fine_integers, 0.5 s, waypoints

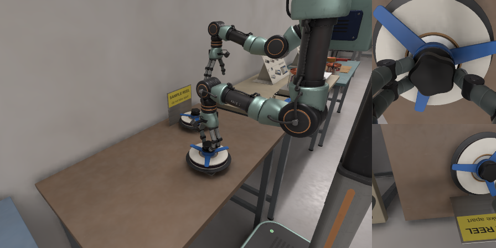R 606 -131 1115, 0 0 -100, 0 100 0, 126, tips 0 -75 146, 12 74 147, -12 74 147. L 358 235 950, 0 -1 -100, 97 -22 0, 40, tips 0 28 145, 12 -29 146, -12 -28 146. Base. Camera -101 812 1424, 63 -62 -46, -71 -70 -3
60637,-13113,111544,0,-31397,13,12610,0,-7489,14558,1151,7364,14674,-1151,7364,14674,35785,23464,95027,24538,19554,-76,3992,0,2840,14496,1151,-2882,14600,-1151,-2843,14610,0,0,0

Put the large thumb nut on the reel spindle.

60676,-13075,111529,1,-31395,12,12610,0,-7487,14560,1151,7360,14675,-1151,7360,14675,36008,23492,94993,24546,19568,-61,2490,0,704,13798,1151,-1215,14162,-1151,-1382,14265,6,6,-2
